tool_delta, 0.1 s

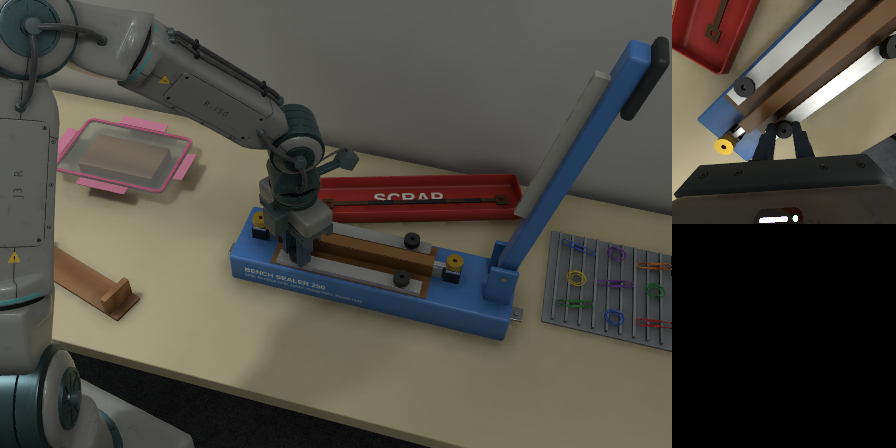R -42 868 714, 0 100 0, 64 0 -77, 23. Base. Camera 951, 1 75 66, 100 -2 0

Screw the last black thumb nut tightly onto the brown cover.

R501501501500500499515 B500500500
